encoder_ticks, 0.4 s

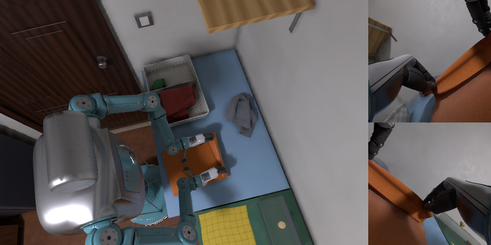R joints 55 22 -112 81 -42 -80 127, 540 -108 862, 76 0 -65, 65 0 76, 0, tips 16 39 125, 21 54 126, 3 50 126. L joints 61 13 -122 77 -32 -85 131, 542 73 861, 76 0 -65, -65 0 -76, 0, tips 14 -37 125, 17 -49 125, 4 -52 126. Torso joints 381. Base. Camera 367 -256 2044, 5 37 -93, 95 -32 -7
2677,2300,771,2973,1576,1143,3488,0,16,39,125,21,54,126,3,50,126,2739,2197,658,2924,1686,1083,3536,0,14,-37,125,17,-49,125,4,-52,126,381,0,0,2048

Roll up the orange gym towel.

2637,2292,756,2961,1516,1089,3511,0,17,62,115,20,38,120,5,41,121,2693,2194,657,2917,1627,1035,3543,0,17,-61,116,19,-36,120,5,-43,121,382,0,0,2048
